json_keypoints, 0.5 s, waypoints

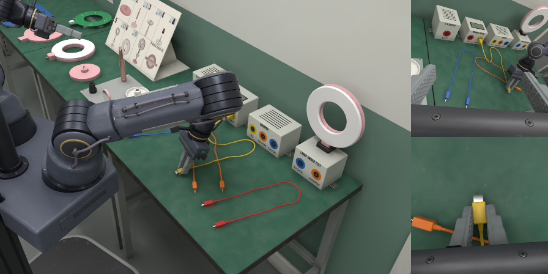R 356 -280 20, -32 19 -93, 50 86 0, 16. L 372 142 345, 58 -70 -42, -57 -72 40, 110. Base. Camera -419 -875 934, 65 43 -63, 57 -82 2
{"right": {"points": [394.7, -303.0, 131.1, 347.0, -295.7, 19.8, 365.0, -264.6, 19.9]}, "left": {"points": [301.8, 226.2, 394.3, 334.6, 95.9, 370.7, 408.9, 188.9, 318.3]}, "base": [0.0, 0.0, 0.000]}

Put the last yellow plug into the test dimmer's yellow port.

{"right": {"points": [416.0, -327.5, 189.2, 379.0, -300.0, 77.9, 394.1, -286.9, 77.9]}, "left": {"points": [301.8, 226.4, 394.3, 334.7, 96.0, 370.7, 408.9, 189.1, 318.4]}, "base": [0.1, 0.0, 0.000]}
